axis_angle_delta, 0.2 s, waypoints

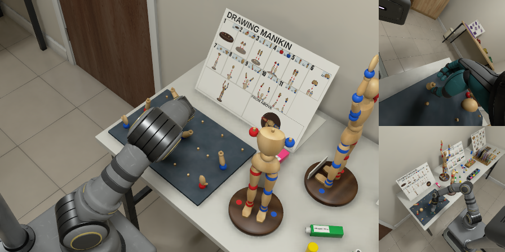R 381 176 854, 0 0 -100, -41 91 0, 27, tips 13 19 105, 20 59 105, 6 59 105. Base. Camera -96 -493 1885, 46 47 -76, 71 -70 -1

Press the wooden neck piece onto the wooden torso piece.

position: -0.1 0.1 -0.1; rotation: 0.83 -0.51 0.21 0.2; gripper: 2.7; thumb: 0.0 0.0 0.0; middle: 0.0 0.0 0.0
base: 0.0 0.0 0.0
